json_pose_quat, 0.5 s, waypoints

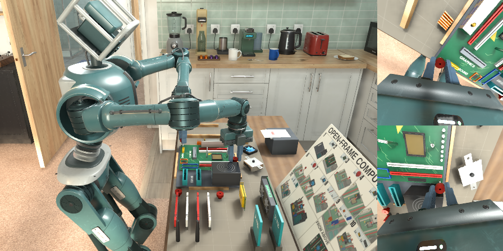R 531 -75 79, 0 0 -100, 96 29 0, 23. L 328 107 64, 0 0 -100, 37 -93 0, 24. Base. Camera 376 -1080 683, -2 91 -42, 100 2 0
{"right": {"position": [0.531, -0.075, 0.079], "rotation": [0.000, 0.594, 0.804, 0.001], "gripper": 0.023}, "left": {"position": [0.328, 0.107, 0.064], "rotation": [0.002, 0.982, 0.189, -0.002], "gripper": 0.024}, "base": [0.000, 0.000, 0.000]}

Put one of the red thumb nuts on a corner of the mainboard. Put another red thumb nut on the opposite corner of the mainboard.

{"right": {"position": [0.531, -0.075, 0.066], "gripper": 0.000}, "left": {"position": [0.328, 0.106, 0.062], "gripper": 0.000}}
